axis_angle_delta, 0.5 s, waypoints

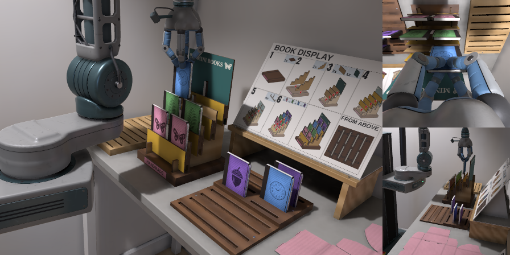R 499 164 317, 9 1 -100, 60 80 6, 11, tips 0 -16 156, 16 0 156, 0 15 157, -15 0 156. Base. Camera 2 -690 492, 50 79 -36, 86 -51 8

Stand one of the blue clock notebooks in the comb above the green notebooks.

position: 0.5 0.4 -1.7; rotation: 0.72 -0.49 0.50 0.3; gripper: 0.1; thumb: 0.0 1.0 -0.5; index: -1.6 -0.1 -0.9; middle: 0.1 -1.6 -0.9; ring: 1.4 -0.1 -0.8
base: 0.0 0.0 0.0
